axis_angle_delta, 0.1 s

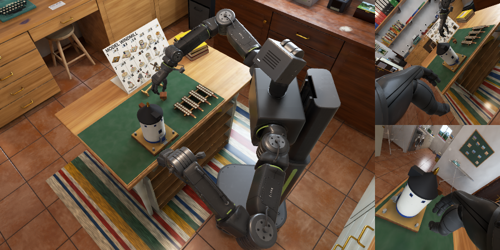R 547 -197 231, 3 10 -99, 76 65 9, 19, tips 13 24 104, 20 55 105, 5 56 104, -9 34 55, -18 33 50. L 421 281 342, 1 1 -100, -64 77 0, 50, tips 12 -8 105, 20 -70 105, 5 -71 106, -8 -34 55, -18 -33 50. Base. Camera 291 758 1226, 8 -60 -80, -100 -9 -3

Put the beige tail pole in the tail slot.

right position: -1.4 -3.6 -2.7; rotation: 0.12 0.11 -0.99 11.2; gripper: 2.4; thumb: 0.0 -0.3 0.1; index: 0.0 0.4 0.1; middle: 0.1 0.2 0.1; ring: 0.0 0.0 0.1; little: 0.0 0.0 0.1
left position: 0.0 0.0 0.0; gripper: 5.0; thumb: 0.0 -0.1 0.0; index: 0.0 0.0 0.0; ring: 0.0 0.0 -0.1; little: 0.0 0.0 0.0
base: 0.0 0.0 0.0
